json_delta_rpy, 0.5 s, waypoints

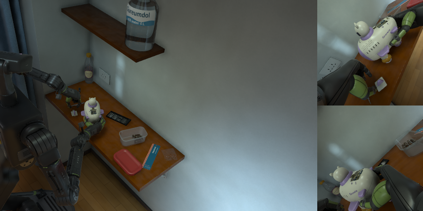R 460 19 80, 45 88 -11, 89 -46 -3, 73, tips 15 3 125, 21 92 126, 4 90 125, -12 85 121, -28 104 102. L 433 184 72, 4 9 -100, -89 46 1, 16, tips 15 -25 125, 15 -68 125, 7 -43 74, -10 -40 66, -21 -39 59. Base. Camera -286 -1063 1271, 61 49 -62, 71 -69 14

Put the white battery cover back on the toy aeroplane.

{"right": {"position": {"x": 0.2, "y": -0.3, "z": -0.2}, "rotation": {"roll": 0.1, "pitch": 0.0, "yaw": -0.1}, "grip": 0.61, "thumb": {"thumb_x": 4.5, "thumb_y": 54.1, "thumb_z": -13.0}, "index": {"index_x": -0.4, "index_y": -37.0, "index_z": -4.1}, "middle": {"middle_x": 0.8, "middle_y": -19.8, "middle_z": -2.7}, "ring": {"ring_x": 0.0, "ring_y": -0.1, "ring_z": 0.0}, "little": {"little_x": -0.1, "little_y": 0.7, "little_z": -0.7}}, "left": {"position": {"x": 1.1, "y": 0.8, "z": -42.8}, "rotation": {"roll": 0.3, "pitch": -0.1, "yaw": 5.9}, "grip": 0.15, "thumb": {"thumb_x": 1.0, "thumb_y": -1.0, "thumb_z": 0.0}, "index": {"index_x": -0.1, "index_y": 0.3, "index_z": 0.0}, "middle": {"middle_x": -0.1, "middle_y": 0.0, "middle_z": -0.4}, "ring": {"ring_x": 0.0, "ring_y": 0.5, "ring_z": -0.2}, "little": {"little_x": 0.2, "little_y": 0.0, "little_z": 0.0}}, "base": {"forward": 0.0, "left": -0.2, "turn_left": 0.0}}
